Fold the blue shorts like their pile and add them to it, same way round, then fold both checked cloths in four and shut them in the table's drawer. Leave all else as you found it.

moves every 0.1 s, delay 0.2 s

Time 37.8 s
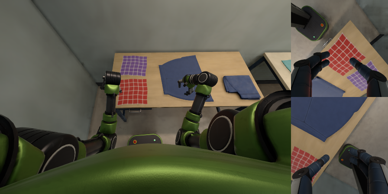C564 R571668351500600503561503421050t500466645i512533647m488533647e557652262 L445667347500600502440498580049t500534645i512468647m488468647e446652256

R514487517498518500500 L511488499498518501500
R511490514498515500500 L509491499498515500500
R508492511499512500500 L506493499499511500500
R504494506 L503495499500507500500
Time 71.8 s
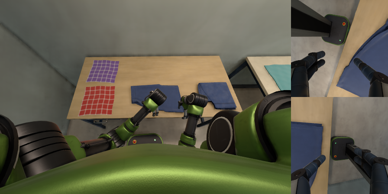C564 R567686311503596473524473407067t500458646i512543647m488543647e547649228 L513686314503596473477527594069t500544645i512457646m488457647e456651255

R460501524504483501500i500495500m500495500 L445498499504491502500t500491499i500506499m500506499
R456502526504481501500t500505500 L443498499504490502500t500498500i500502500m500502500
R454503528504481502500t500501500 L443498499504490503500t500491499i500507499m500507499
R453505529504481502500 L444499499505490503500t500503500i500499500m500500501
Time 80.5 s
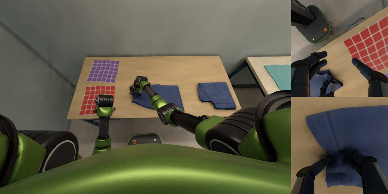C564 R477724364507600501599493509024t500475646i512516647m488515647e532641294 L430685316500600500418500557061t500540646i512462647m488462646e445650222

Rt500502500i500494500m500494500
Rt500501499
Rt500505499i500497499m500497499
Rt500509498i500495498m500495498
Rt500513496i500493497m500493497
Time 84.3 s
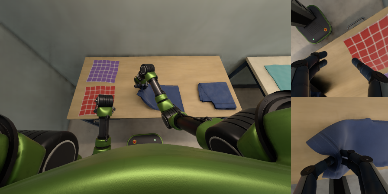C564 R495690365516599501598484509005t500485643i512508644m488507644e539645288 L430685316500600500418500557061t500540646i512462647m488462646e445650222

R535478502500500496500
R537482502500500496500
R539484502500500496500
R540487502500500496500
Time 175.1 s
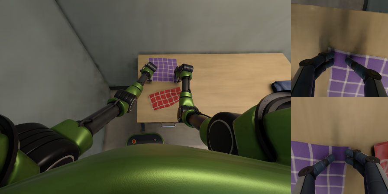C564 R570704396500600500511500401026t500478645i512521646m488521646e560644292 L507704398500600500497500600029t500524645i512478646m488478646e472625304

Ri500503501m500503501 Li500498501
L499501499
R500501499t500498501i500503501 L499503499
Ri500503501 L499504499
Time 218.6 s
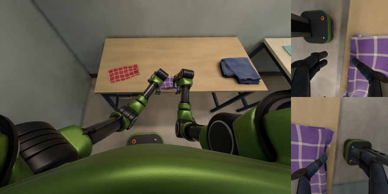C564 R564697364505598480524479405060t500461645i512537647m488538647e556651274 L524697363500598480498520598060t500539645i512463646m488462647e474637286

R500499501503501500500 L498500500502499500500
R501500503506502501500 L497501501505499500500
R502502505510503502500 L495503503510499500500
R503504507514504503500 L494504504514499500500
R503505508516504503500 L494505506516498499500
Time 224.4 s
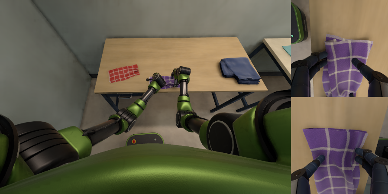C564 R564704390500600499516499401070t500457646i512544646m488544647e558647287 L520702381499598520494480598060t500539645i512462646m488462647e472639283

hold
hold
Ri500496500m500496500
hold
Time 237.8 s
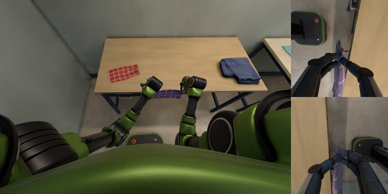C564 R570684353500600500513500401000t500494646i512509646m488507647e554653255 L510684351500600500495500600000t500509645i512493646m488492646e461649265

R493520515497500500500 L492520515496500500500
R495513512498500500500 L495513512
R497506507499500500500 L497506507
hold
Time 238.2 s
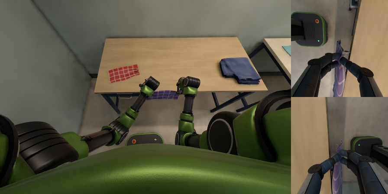C564 R568693357500600495513495401000t500494646i512509646m488507647e555653259 L507693355500600495495505600000t500509645i512493646m488492646e461648268

hold
hold
B502500500
B509498500
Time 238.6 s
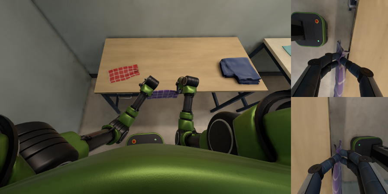C564 R567693358500600495513495401000t500494646i512509646m488507647e555653260 L507693356500600495495505600000t500509645i512493646m488492646e461648269

B522494500
B535490500
L500502504499500500500 B543488500
R501502504499500500500 B547488500
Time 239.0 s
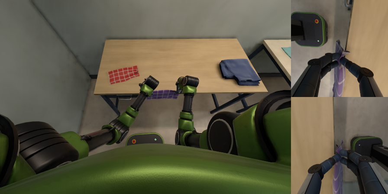C564 R568693360500600496513496401000t500494646i512509646m488507647e556653263 L507693357500600496495504600000t500509645i512493646m488492646e462648272

B546488500
B540490500
B529493500
B515496500
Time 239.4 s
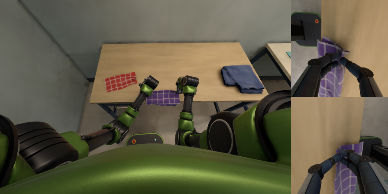C565 R567694357500600494513494401000t500494646i512509646m488507647e555652258 L507694355500600494495506600000t500509645i512493646m488492646e461647267

hold
hold
hold
hold
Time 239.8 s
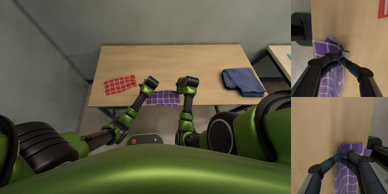C564 R567693357500600495513495401000t500494646i512509646m488507647e555652258 L507693355500600495495505600000t500509645i512493646m488492646e461648268

hold
hold
L500499499
hold
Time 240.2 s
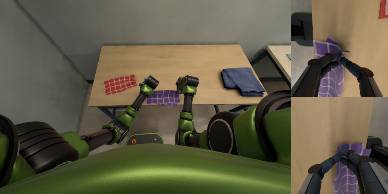C564 R567693358500600495513495401000t500494646i512509646m488507647e555652260 L507694356500600494495506600000t500509645i512493646m488492646e461647269

hold
hold
hold
hold
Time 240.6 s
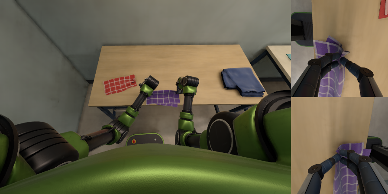C564 R567693358500600495513495401000t500494646i512509646m488507647e555653260 L507693356500600495495505600000t500509645i512493646m488492646e461648269

R497501503499500500500 L497501503499500500500
R495502507497499500500 L495502507497500500500
R491504514495498500500 L491503514495500500500
R489505520493498500500 L489505520493500500500
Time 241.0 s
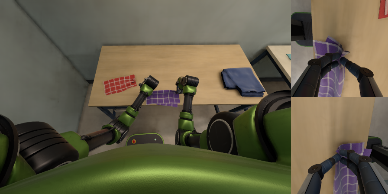C564 R567694359500600493513493401000t500494646i512509646m488507647e555652262 L506694357500600493495507600000t500509645i512493646m488492646e461647270

R487506524492498500500 L487505524493500500500
R487505526492498500500 L487505526493499500500
R487504526493499500500 L487504526493499499500
R487503525493500500500 L487504525492500499500
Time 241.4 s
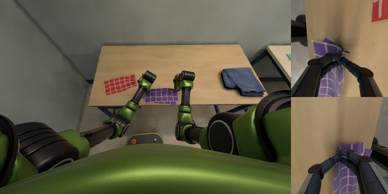C564 R563696367501599484516484403000t500494646i512508646m488507647e556651273 L502696364500599485494515599000t500508645i512493646m488493645e463644279

R487503525493500500500 L487503525493500500500
R488502525494500500500 L488502525493500500500
R490501520495500500500 L490502520495500500500
R493500514497500500500 L493501514
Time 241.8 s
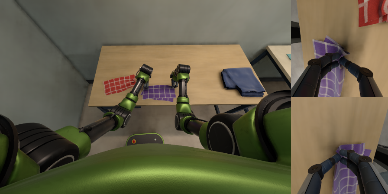C564 R558698376501597475516476404000t500494646i512508646m488507647e556647286 L498697373501597475494525597000t500508645i512493646m488493645e465638290

L496500506499500500500
R498499502
hold
L499499499
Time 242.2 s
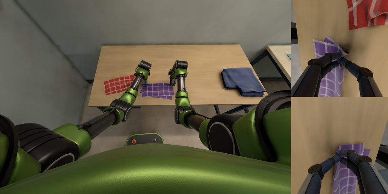C564 R556698379501596473516473405000t500494646i512508646m488507647e556645291 L497698377501596472494528596000t500507645i512493646m488493645e465635294

hold
hold
hold
R501499501500499499500 L500500499
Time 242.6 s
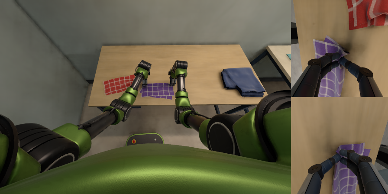C564 R556698380501596473516473405000t500494646i512508646m488507647e556645291 L496698377501596473494527596000t500507645i512493646m488493645e465634295

R502500504 L502500499501499500500
R503502510501498499500 L504502500501497500500
R504503514502497499500 L506503500502495500500
R505504516503495499500 L507504500502495499500
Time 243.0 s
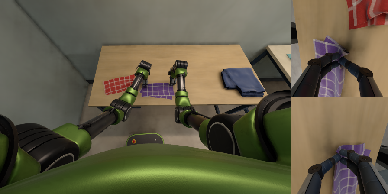C564 R557698381502596473517473405000t500494646i512508646m488507647e556644293 L497698377501596473493527596000t500507645i512493646m488493645e465634295

R506505516503495498500 L508505499502494499500
R506506515503496499500 L508506499503494500500
R506506514504497499500 L508507499504494500500
R505506510504498500500 L506507499504495500500
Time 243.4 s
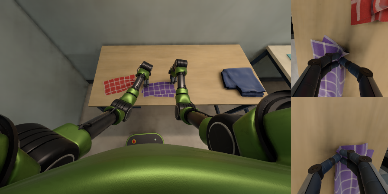C564 R559700387505597476522475406000t500494646i512509646m488507647e556642297 L500700377504597476486525596000t500507645i512493646m488493645e467634294

R504504507503498500500 L504505499503496500500
L502503499
hold
hold
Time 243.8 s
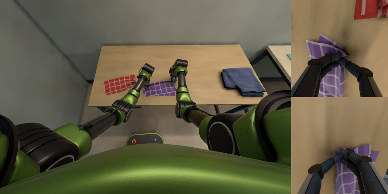C564 R561702390505598479524478405000t500494646i512509646m488507647e557641299 L502702378505598479481521596000t500507644i512493646m488493645e467635294

hold
Rt500514493i500491496m500489495 Lt500490494i500508496m500506497
Rt500501497i500500498m500500497 Lt500501498i500498499m500497499
Rt500486499i500511500m500512499 Lt500513501i500487501m500487501
Rt500481500i500515501m500516500 Lt500517502i500484501m500484502
Rt500482501i500514501m500515501 Lt500516502i500485501m500486502
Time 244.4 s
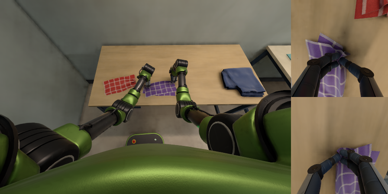C564 R561703391505598479524479405001t500492644i512511645m488510646e557641299 L502703378504598480481521596004t500510644i512490645m488489645e467635294

Rt500491500i500507500m500508500 Lt500508501i500493501m500493501
Rt500497500 Lt500502500i500497500
hold
R499497498501500500500 L499497498
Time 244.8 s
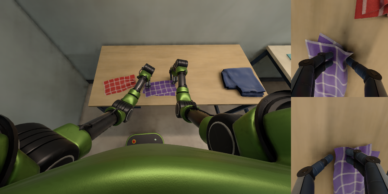C564 R561703391505598479524479405031t500475645i512523646m488524646e557641299 L502703378505598480481521596031t500525646i512476647m488477647e467635293

R499493497502501501500 L499493496501499501500
R500486495504501501500 L499486494503499501500
R502478492506501501500 L499478491505500502500
R505475488507501501500 L498475487507500502500
R507476483508502502500 L498477483508500502500
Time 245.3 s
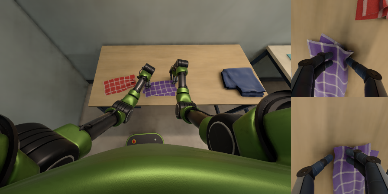C564 R561700390504598482524482405032t500475645i512523646m488524646e557643295 L502700377504598482480519596031t500525646i512476646m488477647e467637290

R508482479508502502500 L498483478508500501500
R509489474508501502500 L498489474508500501500
R509495472507501501500 L499494471507500501500
R510497470506501501500 L499497469506500501500
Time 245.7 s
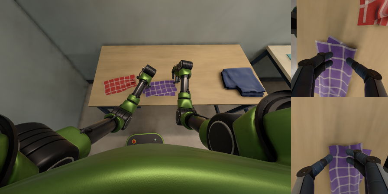C564 R564692385502600492522492403032t500475645i512523646m488524646e558647285 L502692371502600491480509598031t500525646i512476646m488477647e464643281

R508498473505501501500 L500499472505500501500
R506499479 L499500479
R503500487502500500500 L500500487502500501500
R501500494
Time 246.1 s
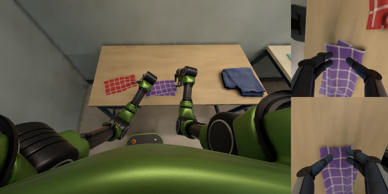C564 R567692376500600499521499402032t500475645i512523646m488524646e558650275 L502691363500600498480502598031t500525646i512476646m488477647e462646272

hold
L499499499
hold
hold
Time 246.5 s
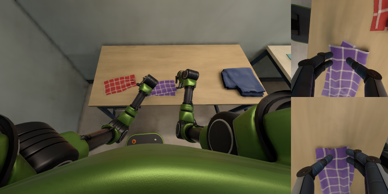C564 R568692373500600501521501402032t500475645i512523646m488524646e557651272 L502692360500600500480500598031t500525646i512476646m488477647e461647270

R499502498 L499502498
R499505498500499500500 L499506497
R498510498499498500500 L498511495
R498514497499498500500 L498515494
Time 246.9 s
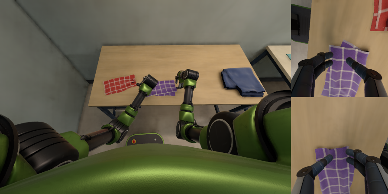C564 R568693373500600500522500402032t500475645i512523646m488524646e557651272 L502692359499600500480500598031t500525646i512476646m488477647e461648269

R498517497499497500500 L498517494501499499500
R499518497499497500500 L498518494
R499518498499497499500 L498518496
R499517498 L499517498
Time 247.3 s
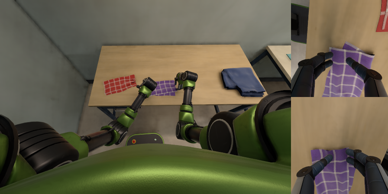C564 R567698372500600499525499403032t500475645i512523646m488524646e557651271 L502698358500600500479500598031t500525646i512476646m488477647e459648267

R499514499 L499514499
R500510499 L499510499
hold
hold
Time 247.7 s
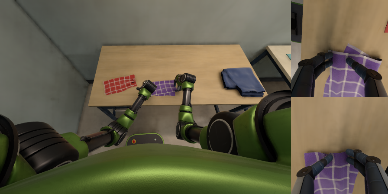C564 R567704372501600498526498404032t500475645i512523646m488524646e557651271 L501704357500600500479500598031t500525645i512476646m488477647e459649266

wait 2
R499501499t500501500 L499502499
L499503499
Rt500500501m500500501
R500502499t500500501
L499504498
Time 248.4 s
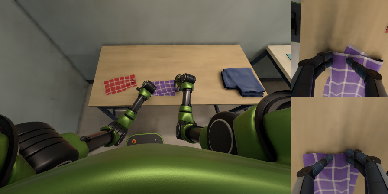C564 R567704373501600499526499404031t500476645i512523646m488524646e557651271 L501704358500600501479499598031t500524645i512476646m488476647e459649267

Lt500501501
Rm500499500 Li500501501
hold
hold
L499504499i500501500
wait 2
Rt500501500m500498500 Lt500499500i500502500m500501500
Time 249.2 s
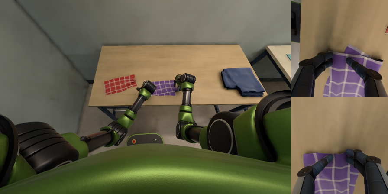C564 R568704373501600499526499404031t500476646i512523646m488524647e557651272 L502704358500600501479499598030t500524646i512477647m488476647e459649267

R499502498t500505500i500496501m500494500 Lt500495500i500506500m500505500
hold
Rt500505500i500495500m500495500 Lt500495500i500505500m500505500
Rt500505500i500494500m500495500 Lt500495500i500505500m500505500
R500501499t500505500i500494500m500495500 L499503497t500495500i500505500m500505500
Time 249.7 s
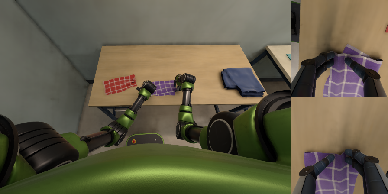C564 R567704373501600499526499404022t500480646i512520647m488519647e557651272 L502704358500600501479499598022t500520645i512482647m488481647e459649267

Rt500505500i500494500m500495500 Li500505500m500505500
R500502499t500505500i500494500m500495500 L499504498t500496500i500505500m500505500
Rt500505500i500494500m500495500 Lt500496500i500505500m500505500
Rt500505500i500494500m500495500 Lt500496500i500505500m500505500
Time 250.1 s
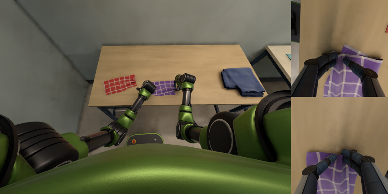C564 R567704373501600499526498404011t500486645i512513647m488514647e557651272 L502704358500600501479499598011t500516645i512488647m488486647e459649267

Rt500505500i500494500m500495500 Lt500496501i500505500m500505500
Rt500505500i500494499m500495500 Lt500496501i500505500m500505500
Rt500506500i500493499m500495500 Lt500501500i500505500m500506500
Rt500501499i500493499m500494499 Li500506500m500506500
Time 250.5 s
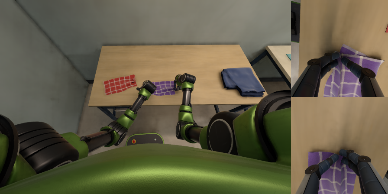C564 R567704373501600499526498404001t500490646i512507647m488510647e557651272 L502704358500600501479499598003t500512646i512492647m488491647e459649267

R500502498t500502499i500496499m500498499 Li500507499m500506499
Rt500507497i500496498m500495498 Lt500499500i500502499m500502499
Rt500511496i500494496m500494497 L499504499t500495499i500503498m500503498
Rt500512495i500492496m500492497 Lt500491497i500506497m500505497
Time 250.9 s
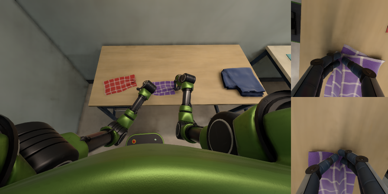C564 R567704373501600499526499404000t500490646i512504647m488508647e557651272 L502704358500600501479499598002t500514645i512495647m488496647e459649267

Lt500491497i500507497m500506497
hold
Li500507497
Rt500514494i500490495m500490496 Lt500490496i500509496m500508496
Rt500517492i500487494m500488495 Lt500487494i500511494m500510495
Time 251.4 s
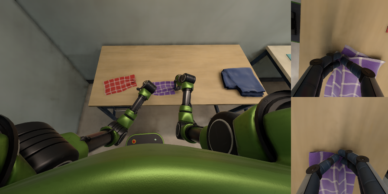C564 R567704373501600499526498404000t500491646i512505647m488508646e557651272 L502704358500600501479499598000t500511644i512496646m488496646e459649267

Li500511495
Lm500510495
hold
hold
hold
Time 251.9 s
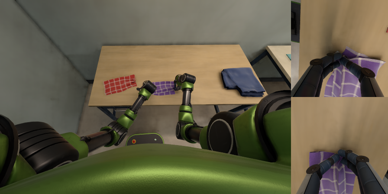C564 R567704373501600499526498404000t500492646i512504647m488507646e557651272 L502704358500600501479499598000t500510644i512497646m488496646e459649267

R500498499 L499499499
R500494498500501500500 L498496499
R500488499501501501500m500488495 L498489500500500501500
R499483499502502501500 L497483502501501501500
R498480499503502501500 L497479503
R498479499503503500500 L496479504502502500500
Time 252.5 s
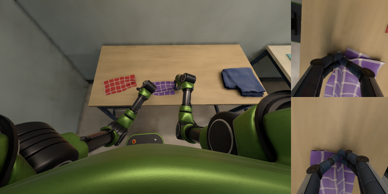C564 R567702372500600499526499403000t500493645i512504647m488507647e557651270 L501702357500600501479499598000t500510644i512498646m488497646e459649266

R497480500503503500500 L496480506503502500500
R497481501503502501500 L495481507503503501500
R497485501503501501500 L496485506
R498489501 L497489504
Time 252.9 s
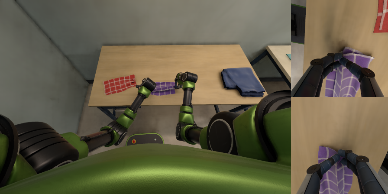C564 R567695373499600503522503403000t500493645i512504647m488508647e557651269 L500695360499600503481497598000t500510644i512498646m488497646e459649267

R499494500501501500500 L498494502
hold
hold
hold
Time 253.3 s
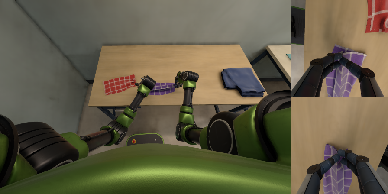C564 R566691373499600505522505402000t500493645i512504647m488508647e557651269 L499692361499600504483496598000t500510644i512498646m488497646e459648268

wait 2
R500502499 L500499500
R500505499499499500500 L500499501501501499500
R501510498498498499500 L501499502
R501514498497498499500 L501499503501502500500
R501517498497498499500 L502499504
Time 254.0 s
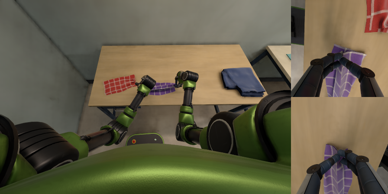C564 R566692373499600504522504402000t500493645i512504647m488508647e557651269 L500692362499600505483495599000t500509644i512498646m488497646e459648268

R501517499497498499500 L502499504501502500500
R502517498498497499500 L502500504500502499500
R502516498498498499500 L501502504500502499500
R502513498 L501502504
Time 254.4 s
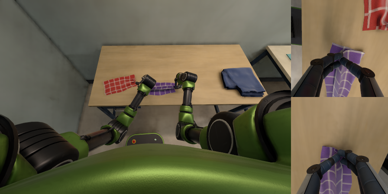C564 R567699373500600500524500403000t500493645i512504647m488507647e557651271 L500691363499600506486494599000t500509644i512498646m488497646e460648269

R501509498499499499500 L500502502500501500500
L500500501
R500502499
hold
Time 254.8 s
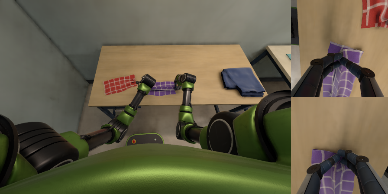C564 R567703372501600499526498404000t500493645i512504647m488507647e557651271 L501692365500600505487495599000t500509644i512498646m488497646e460647270

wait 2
Rt500512494i500491496m500490496
Rt500500498i500503499m500501499
Rt500486500i500516500m500513500
Rt500481501i500519500m500517500
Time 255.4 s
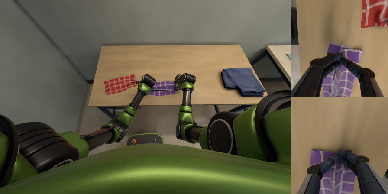C564 R568703372501600498527498404000t500493645i512504646m488508647e557651271 L501692365500600505487495599000t500509644i512498646m488497646e460647270

Rt500481501i500519501m500517500
Rt500491500i500510500m500509500
Rt500496500m500503500
Ri500501500
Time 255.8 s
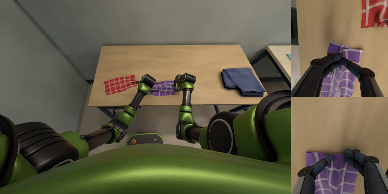C564 R568703372501600498526498404034t500474645i512524647m488525646e557651271 L501692365500600505487495599000t500509644i512498646m488497646e460647270

Rt500500501
Rt500501500
R499497499
R499493499
R499487498
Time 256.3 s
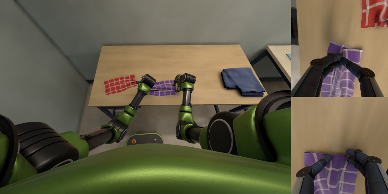C564 R568703372501600499526498404034t500474646i512525647m488525646e557651271 L501692365500600505487495599000t500509644i512498646m488497646e460647270

R500483496
R501482493
R502485490
R502490490
